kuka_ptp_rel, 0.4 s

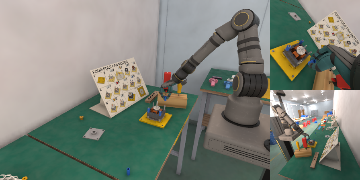R joints 71 24 49 130 46 6 -84, 436 -95 123, -1 1 -100, 99 17 -1, 7, tips 14 29 104, 20 49 105, 5 48 105. Torso joints 590. Base. Camera 144 818 577, 44 -81 -40, -88 -48 1

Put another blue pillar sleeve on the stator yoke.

PTP_REL {A1 -25.33, A2 2.65, A3 -19.09, A4 -7.85, A5 -0.37, A6 -3.09, A7 13.46}
GRIP(0.0)
